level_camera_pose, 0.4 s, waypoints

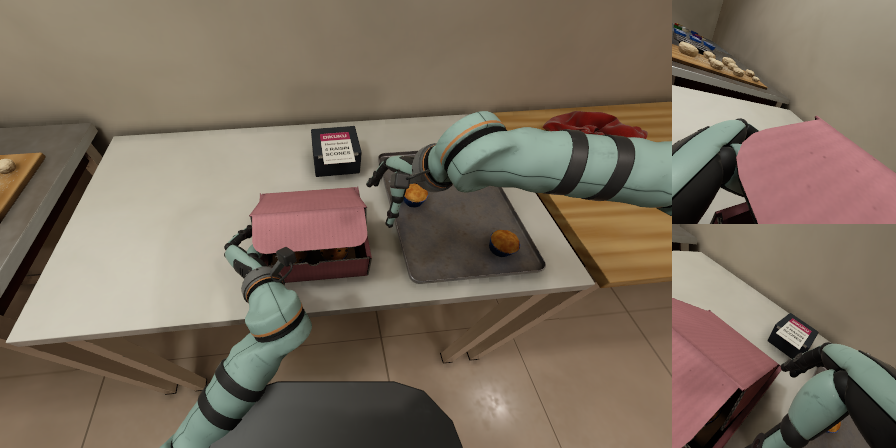R 79 400 343, -29 95 -11, -20 5 98, 81, tips 12 -10 103, 20 85 106, 5 89 105. L -148 460 320, 15 31 94, 99 0 -16, 0, tips 13 -32 104, 18 -44 106, 4 -44 104. Base. Head 0 50. Camera 573, 0 81 59, 100 0 0
R520600336471595489480505598081t500500500i500500500m500500500 L463615330515531594599500484000t500500500i500500500m500500500 B500500500 E500500

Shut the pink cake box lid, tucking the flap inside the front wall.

R511594336504598483465517592081i500503499 Lt500489496i498511495m500503499
